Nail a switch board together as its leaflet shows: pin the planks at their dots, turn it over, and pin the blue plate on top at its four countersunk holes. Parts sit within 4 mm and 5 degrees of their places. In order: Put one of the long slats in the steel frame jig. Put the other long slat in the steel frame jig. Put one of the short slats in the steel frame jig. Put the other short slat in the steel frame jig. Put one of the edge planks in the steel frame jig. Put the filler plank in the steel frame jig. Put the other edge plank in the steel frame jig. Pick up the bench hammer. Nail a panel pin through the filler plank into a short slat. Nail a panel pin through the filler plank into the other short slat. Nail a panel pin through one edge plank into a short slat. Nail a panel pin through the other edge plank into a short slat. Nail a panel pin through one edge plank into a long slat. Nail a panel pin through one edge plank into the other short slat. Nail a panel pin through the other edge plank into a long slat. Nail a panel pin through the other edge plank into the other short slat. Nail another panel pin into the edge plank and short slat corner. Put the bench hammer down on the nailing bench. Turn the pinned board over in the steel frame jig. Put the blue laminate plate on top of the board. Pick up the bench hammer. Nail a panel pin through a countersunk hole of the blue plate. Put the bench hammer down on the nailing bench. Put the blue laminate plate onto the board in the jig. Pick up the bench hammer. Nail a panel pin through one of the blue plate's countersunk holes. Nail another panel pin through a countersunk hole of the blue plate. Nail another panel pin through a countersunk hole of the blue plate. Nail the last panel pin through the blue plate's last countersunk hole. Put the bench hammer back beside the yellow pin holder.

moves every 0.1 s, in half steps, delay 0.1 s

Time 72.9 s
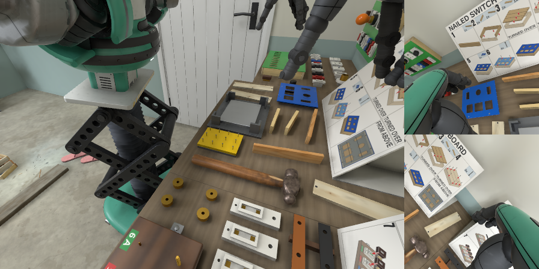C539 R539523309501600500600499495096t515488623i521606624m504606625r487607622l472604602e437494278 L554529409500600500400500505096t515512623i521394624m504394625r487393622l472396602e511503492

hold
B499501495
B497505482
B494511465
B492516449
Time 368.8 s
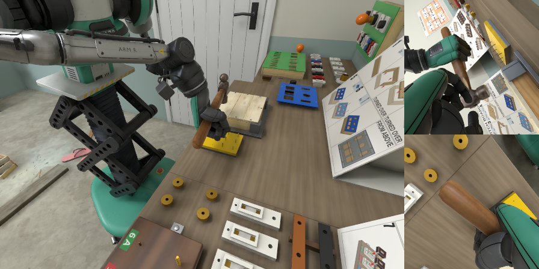C539 R516569343589539477465592518000t515564595i521542564m505541562r491537561l483530559e419511306 L502569396599513494506500600006t518468606i518438607m506456574r490460566l478460559e435579502

R492558488488500508500m501497502r498501493
R507354540548500484500m501496501r498501492
R505334544549500482500i501500498m501496501
R502442520518498495500m501495500r500501492
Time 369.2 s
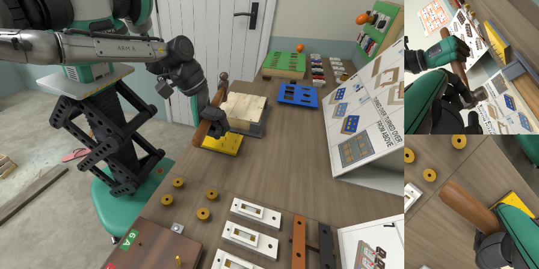C539 R516566343590539478466592521000t515564595i520542564m505541562r489537561l482529559e418511306 L502569396599513494506500600006t518468606i518438607m506456574r490460566l478460559e435579502

R538510512504496502500i501500500m500499502r501501497
R585490524510494498500m500498502r502503496
R604472532517494496500m500497502
R591472536517494496500i500499500r501502494e563494541
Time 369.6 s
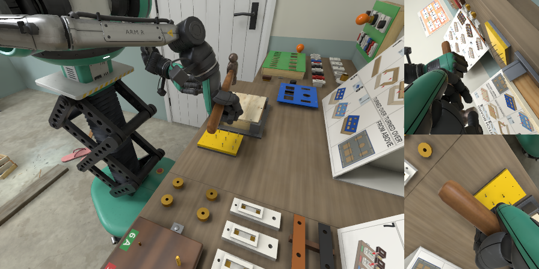C539 R526564347591538482466591523000t515564595i521542564m505541563r491538562l483529559e422510308 L501569396599513494506500600006t518468606i518438607m506456574r490460566l478460559e434579502

R569474528514496497500m501496501r500501492e548494534
R548478521512496497500i500499499r499501492
R526488511
R509494504
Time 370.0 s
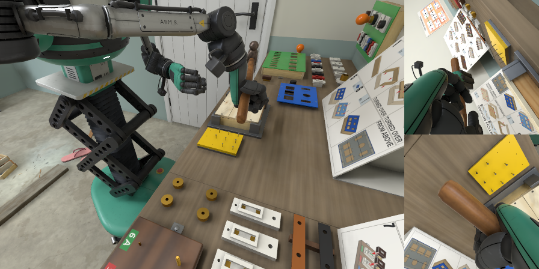C539 R540560352592538487467590528000t515564595i521542564m505541562r491537561l483529559e433509315 L501568396599513494506500600006t518468606i518438607m506456574r490460566l478460559e435579502

hold
hold
hold
hold
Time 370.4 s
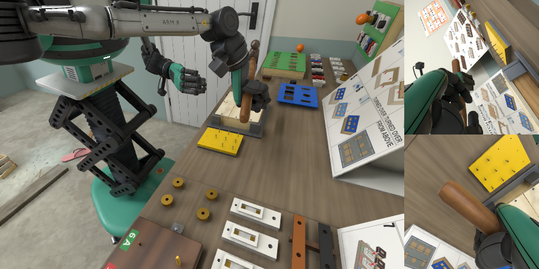C539 R540560352592537487467590528000t515564595i521542564m505541562r491537561l483529559e433509315 L501568396599513494506500600006t518468606i518438607m506456574r490460566l478460559e435579502

R467506490501502503500
R435518478496504505500
R409526469490506507500
R403528466489508506500
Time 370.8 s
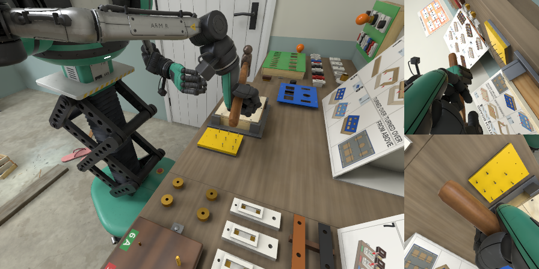C539 R532563350591538484466591525000t515564595i521542564m505541562r491537561l483529559e430509312 L501569396599513494506500600006t518468606i518438607m506456574r490460566l478460559e435579502

R412526470491508505500
R431516479496506505500
R460480496508502501500
R485472504512502499500
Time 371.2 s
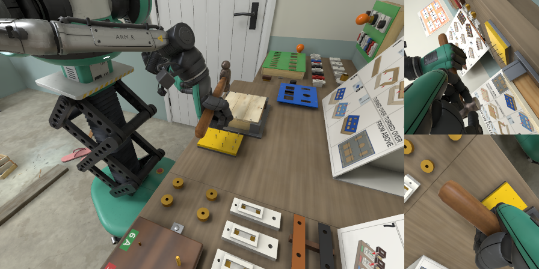C539 R516568344589539477465592518000t515564595i521542564m505541562r491537561l483529559e419510306 L501568396599512494506500600006t518468606i518438607m506456574r490460566l478460559e435579502

R496586474476502509500e532518516
R495694447444500524500e576554542
R496568483484500511500i500501500m500499502r499501497e523518512
R503370538543500486500m500498502r498503496e455462478
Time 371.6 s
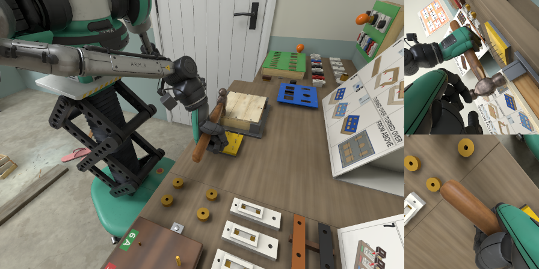C539 R515587338586540469458591500000t515564595i521542564m506540563r491536561l483529559e424514309 L501569396599513494506500600006t518468606i518438607m506456574r490460566l478460559e435579502

R497444512516500494500i500501499r498502496e482480490
R490618467464498513500i500500499m500496502r498502494
R495562487488498508500i500499499m500496501r499501494
R510374537541500485500m501495501r499501493
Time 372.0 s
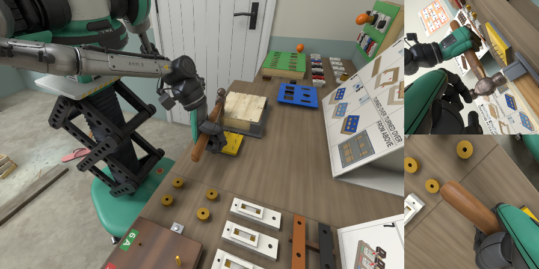C539 R514587338586540469458591501000t515564595i521542564m505540563r490536561l482529559e424514308 L500568397599512494506500600006t518468606i518438607m506456574r490460566l478460559e434579502

R503444512515500496500e489478495
R490616467463498514500m500499502r501501496e554534532
R492556488488500508500r501503496
R508356543547500483500m501498502
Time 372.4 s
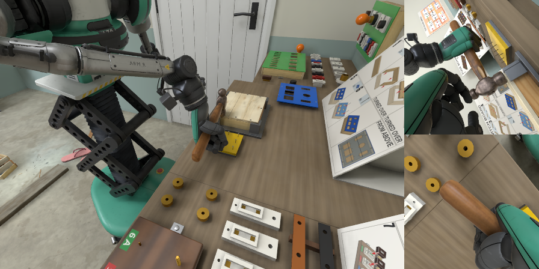C539 R515587338586540469458591501000t515564595i520542564m505540563r491536561l482529559e424513309 L500568397599512494506500600006t518468606i518438607m506456574r490460566l478460559e435579502

R505332544549500482500
R503440519518498495500i501500499m501496501r499501494
R536510512504496502500r498501493
R584492523510494498500
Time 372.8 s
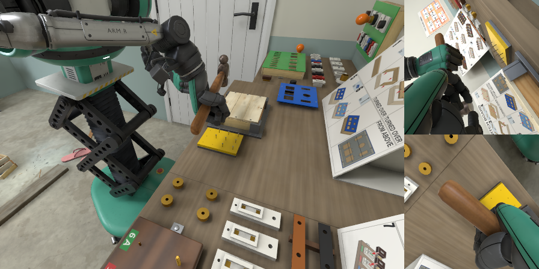C539 R516566345589539478465591520000t515564595i521542564m505541562r491537561l483529559e417509305 L500568396599512494506500600006t518468606i518438607m506456574r490460566l478460559e435579502

R601472533517494496500e566494540
R590470533517496496500
R569472528515496496500i499500500m500499502r500501497
R547480518512496497500m500498502r500502495
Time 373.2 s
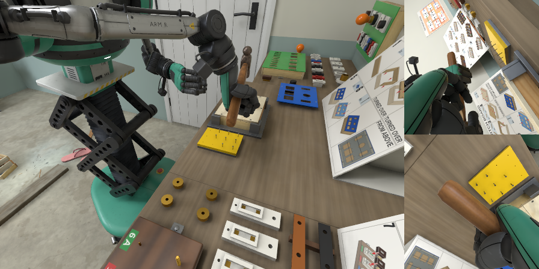C539 R535562351591538483467591526000t515564595i521542564m505541562r490537561l482529559e430508312 L501568396599513494506500600006t518468606i518438607m506456574r490460566l478460559e435579502

R525488509m500496502
Rr499501493
R499496502506500501500i500499499m501496501
Rm501495500r498501492
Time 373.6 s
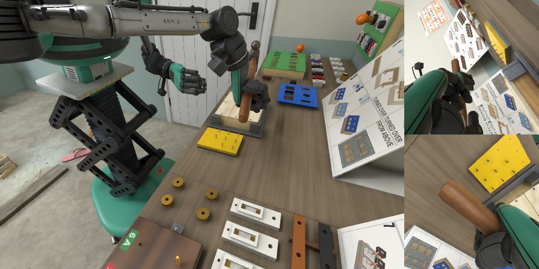C539 R540560352592537486467590527000t515564595i520542564m505541563r490537561l483529559e434509316 L501569396599513494506500600006t518468606i518438607m506456574r490460566l478460559e435579502

hold
R497498501504500502500 L501502487
R494500504501502503500 L504506465t500499499i500502499m500500498r500499498l501500499
R490504507497504503500 L508510436t499500500i499500500m500500501r500499500l501501500
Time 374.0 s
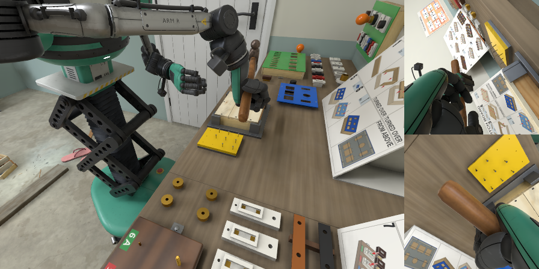C539 R540560353591538485467590527000t515564595i520542564m505541562r490537561l482529559e434509316 L501569395599512494506500600005t518468606i518438607m506456574r490460566l478460559e435579501

R487506510494508504500 L512514413t500499500i500501500m500500499r500500499l501500499
R484508511492508508500 L513516401499500502500t500499500i500501500m500500498r500500498l500500498e522520400
R484508512490510507500 L513516396m500500497r500500497e548508405
R485510513490510507500 L512528403t500499500i500501500m500500502r500500501l500500501e566496424
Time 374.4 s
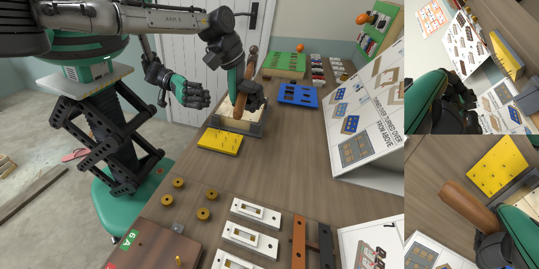C539 R538562354589539478465591522000t515564595i520542564m505541562r490537561l482529559e436508317 L504572377599513495505500600004t517467606i518439607m506456572r490460564l479461558e437584485

R486508511491508505500 L512546418t500499500i500501500m500500502r500500502e549492438
R487504510494508504500 L507564444m500500499r500499500l501500500e516496459
R488504508496506505500 L501574472m500500501r500500501l500500501e496502483
R490502509498506504500 L499568493t500499500i500501500m500500499r500500499l500500499
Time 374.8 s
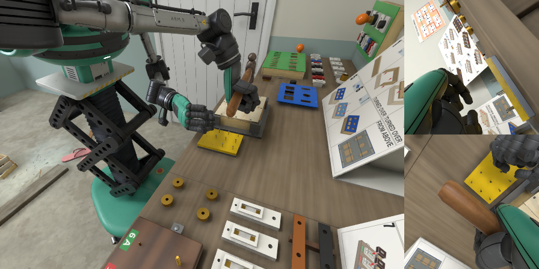C539 R535564356587539469464592516000t515564595i520542564m505541562r490537561l482529559e439507321 L506582362599513495505500600002t517466606i518440607m506457572r490459564l479461558e446583472

R492502508499504502500 L500552500t500501500i500499500m500500502r500500502l500500501
L499530502t500500501i500500501r500500501
R497498503504502502500 L497514501
Li500501500
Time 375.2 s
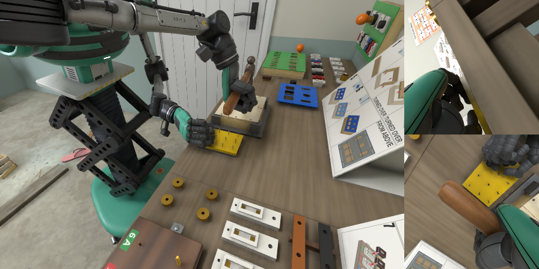C539 R534565357585539466463592513000t515564595i520542564m505541562r490537561l482529559e441506322 L506591362599513495505501600003t517466606i518440608m506457574r490460566l479461559e444584471

hold
R498498499 L500498500
hold
L505500498
L508502497
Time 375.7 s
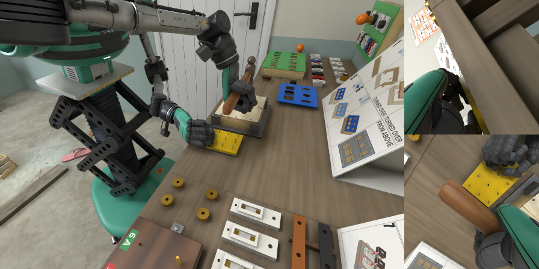C539 R534565356585540465463592513000t515564595i520542564m505541562r490537561l482529559e441506323 L506591362599513494506500600002t518465607i518440608m506457574r490460566l479461559e444584472

L508502497
L507502499
hold
hold
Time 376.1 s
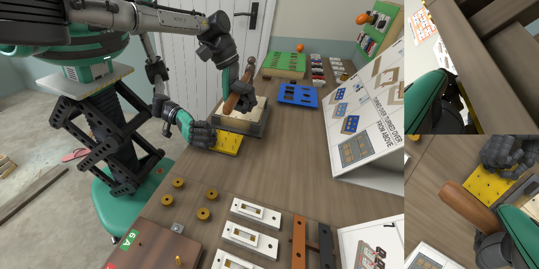C539 R534565356585540465463592513000t515564595i520542564m505541562r490537561l482529559e441506323 L508592361599513494506500600002t518465607i518440608m506457574r490460566l479461559e445584471

hold
Lt500496499i501505500
hold
Li500505500
Lt500498500i500505500
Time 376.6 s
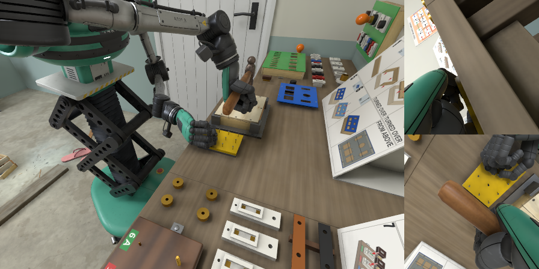C539 R534565356585540465463592513000t515564595i520542564m505541562r490537561l482529559e441506323 L508592361599513494506500600000t518462606i519444608m506457574r490460566l479461559e445584471

hold
Lt500498500
Lt500497500
Lt500500499i500502499m500500499r500500499
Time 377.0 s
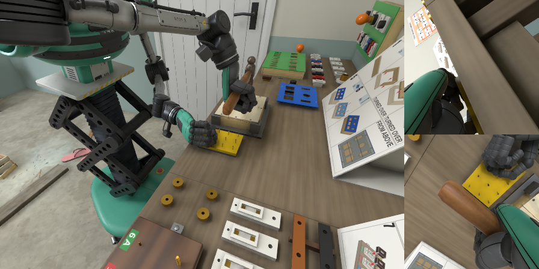C539 R534565356585540465463592513000t515564595i520542564m505541562r490537561l482529559e441506323 L508592361599513494506500600000t518461606i519448608m506457574r490460566l479461559e445584471

Lm500500498r500500498l500500498
Lt500500499i501503498m500500498
Lt500499500i500502499m500500498r500500498
R499496502 Ll501500499
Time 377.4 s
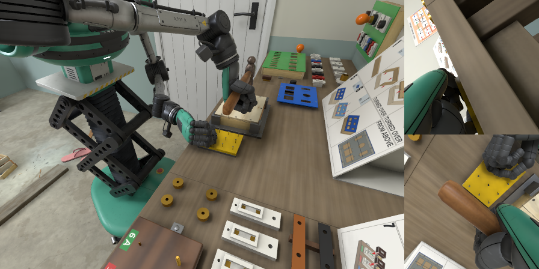C539 R534565356585540465463592513000t515564595i520542564m505541562r490537561l482529559e441506323 L508592361599513494506500600000t518461606i519449607m506457572r490460564l478461558e445584471

R508496501507498499500 L497494501
R521494503510496498500 L497490501m500500499r500499499
R533492504510496498500 L497484501l500500499
R541490505512496499500 L499476502
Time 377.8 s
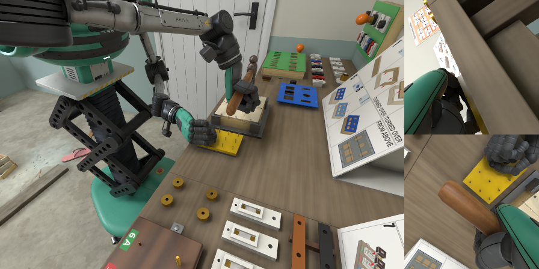C539 R537565357586539467463592514000t515564595i520542564m505541562r490537561l482529559e441507323 L508591361599513494506500600000t518461606i519449608m507457571r490459563l479461557e445584471

R550492506514494497500 L501452503
R554492506515494496500 L507434510
R556490507515494496500 L532440527502496501500
R557488505515494496500 L559462545502494501500
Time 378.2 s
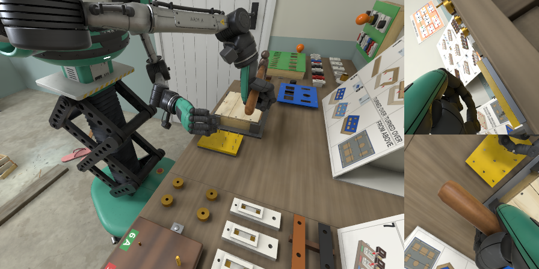C539 R547564358588539472465592518000t515564595i520542564m505541562r490537561l482529559e445509327 L509581363599513494506500600000t518461606i519449608m507457570r490459562l479461556e446583471

R556490507514494497500 L577482558500492500500
R556490507512494497500e523506536 L582492562500492500500
R556488507513492495500 L584496563499492502500
R552488505515492496500 L582496562499492502500
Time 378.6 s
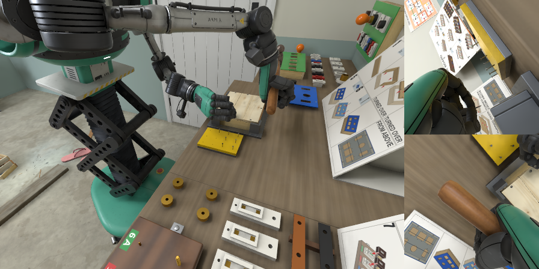C539 R559562359590539478466591522000t515564595i520542564m505541562r490537561l482529559e450511334 L524578374599514500500500600000t518461606i519449608m507457570r490459562l479461556e452581477

R546492505514494497500 L582498562500490500500
R544490504512496497500 L581498559500490500500
R538490503510496498500 L573502554500492500500
R529492504510496498500 L557506545500494500500
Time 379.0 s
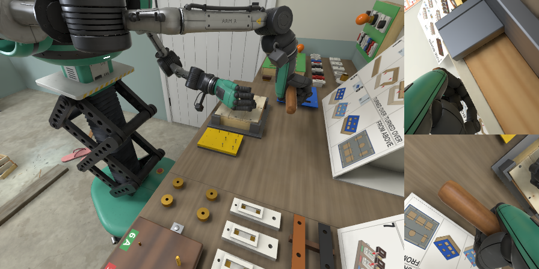C539 R569561360591538484467591526000t515564595i520542564m505541562r490537561l482529559e454513343 L541578387599515506494500600000t518461606i519449608m507457570r490459562l479461556e458578484

R520494504 L534514528
R514494502507498499500 L514522513
R508494501 L501518503
hold
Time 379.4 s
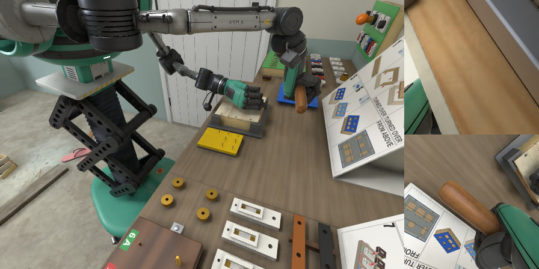C539 R574561360592537487467590528000t515564595i520542564m505541562r490537561l482529559e457515351 L548582392599515508492500600000t518461606i519449608m507457570r490459562l479461556e460577486

R497496501
hold
hold
hold
L498502499505500504500t500498499
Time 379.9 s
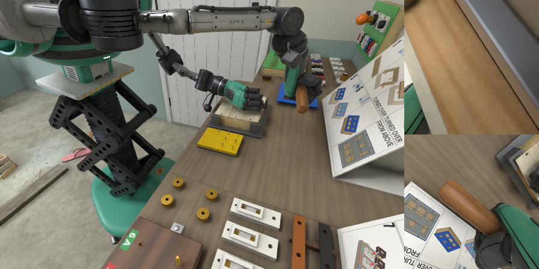C539 R574560360592537487468590528000t515564595i520542564m505541562r490537561l482529559e457515352 L547582392599515508492500600000t518461606i519449608m507457570r490459562l479461556e460577486

L499504497508500506500
L501502498507500505500m500500499r500500499
L501504498
L498504499
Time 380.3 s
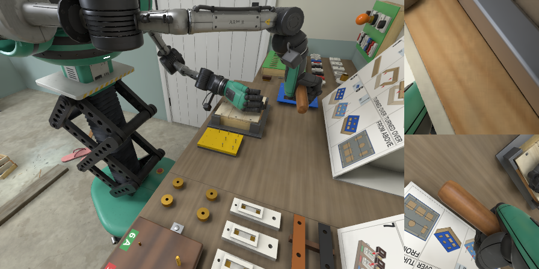C539 R574561360592537487468591527000t515564595i520542564m505541562r490537561l482529559e457515352 L548583391598517509492496600000t518461606i519449608m507457570r490459562l479461556e462576486

L498504499
L497504501
L499506502
L500508500
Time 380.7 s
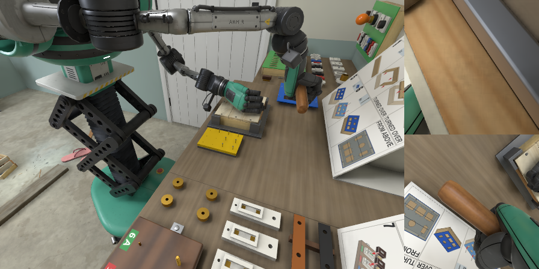C539 R574560360592537487468591527000t515564595i520542564m505541562r490537561l482529559e457515352 L548584391598518509492496600000t517461606i519449608m507457569r490459562l479461556e461577486

L500508500
L498510499
L497510501
L498508499
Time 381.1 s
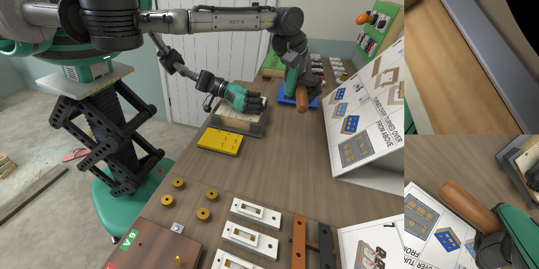C539 R574560360592537487468591527000t515564595i520542564m505541562r490537561l482529559e457515352 L548585391598518509492496600000t517461606i519449608m507457569r490459562l479461556e461577486

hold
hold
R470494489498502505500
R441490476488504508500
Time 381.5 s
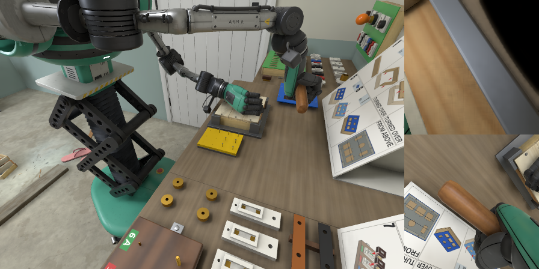C539 R574560360592537487468591527000t515564595i520542564m505541562r490537561l482529559e457515352 L548585391598518509492496600000t517461606i519449608m507457569r490459562l479461556e460577486

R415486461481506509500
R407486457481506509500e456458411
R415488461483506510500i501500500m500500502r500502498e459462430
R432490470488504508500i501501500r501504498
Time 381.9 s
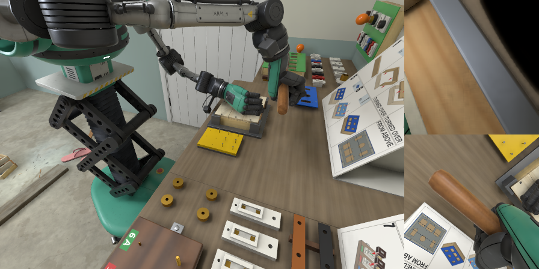C539 R560559354590539478464592516000t515564595i520542564m505540562r490536560l482529559e450509335 L548586391598518509492496600000t517461606i519449608m507457569r490459562l479461556e461577486

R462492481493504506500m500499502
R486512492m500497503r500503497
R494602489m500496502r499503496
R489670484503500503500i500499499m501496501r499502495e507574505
